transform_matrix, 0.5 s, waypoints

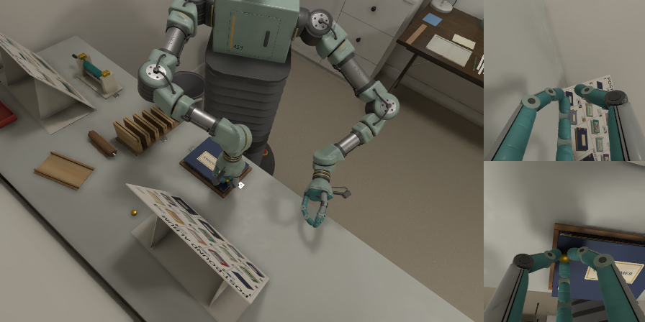R 514 -6 52, 0 -1 -100, -81 -59 1, 12, tips 0 -14 146, 13 6 146, -12 7 147. L 643 285 90, 98 -17 -8, 11 16 98, 12, tips 0 27 147, 8 -4 147, -5 -3 145. Base. Camera 1060 -14 968, -57 4 -82, -10 99 12
right matrix: 0.586 -0.810 -0.001 0.514 -0.810 -0.586 -0.008 -0.006 0.006 0.006 -1.000 0.052; gripper: 0.012; thumb: 0.000 -0.014 0.146; index: 0.013 0.006 0.146; middle: -0.012 0.007 0.147
left matrix: 0.157 0.110 0.981 0.643 0.972 0.158 -0.173 0.285 -0.174 0.981 -0.082 0.090; gripper: 0.012; thumb: 0.000 0.027 0.147; index: 0.008 -0.004 0.147; middle: -0.005 -0.003 0.145
base: 0.000 0.000 0.000

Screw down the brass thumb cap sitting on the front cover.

right matrix: -0.636 -0.772 -0.004 0.513 -0.772 0.636 -0.007 -0.006 0.008 -0.001 -1.000 0.052; gripper: 0.000; thumb: 0.000 -0.004 0.141; index: -0.002 0.002 0.138; middle: 0.001 -0.002 0.139
left matrix: 0.157 0.109 0.981 0.643 0.972 0.157 -0.173 0.285 -0.173 0.982 -0.082 0.089; gripper: 0.010; index: 0.007 -0.004 0.147; middle: -0.004 -0.002 0.144
